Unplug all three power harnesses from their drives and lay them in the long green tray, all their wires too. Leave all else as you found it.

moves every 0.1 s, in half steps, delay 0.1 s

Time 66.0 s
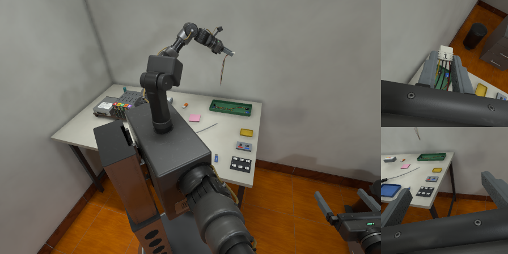C541 R597638332501519598600494500110e534603240 L554623561585553504504501400022e451620534

L497548503499500503500e478516504
L495562504
L495576504499498503500
L493592505
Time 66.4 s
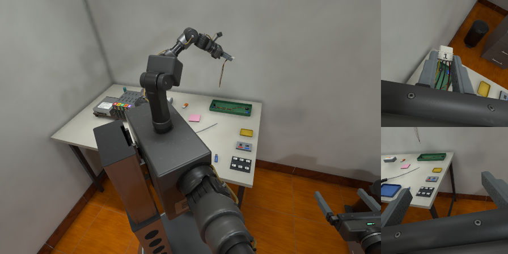C541 R597637332501519598600493500110e534603240 L554632562584554504504500400022e448623534

L493600505500500504500
L495606504
L501604502499500503500
L512600498499498503500
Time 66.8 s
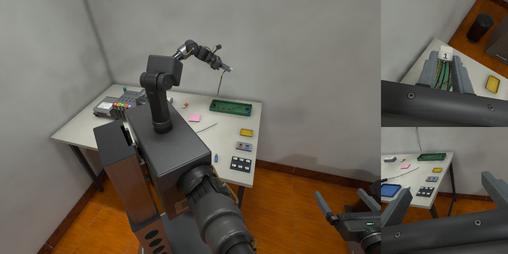C541 R597638332501519598600494500110e534603240 L553654563582556504505500400022e442634535

L523590494501498504500
L536586489501500504500
L546580487500500504500
L559576487
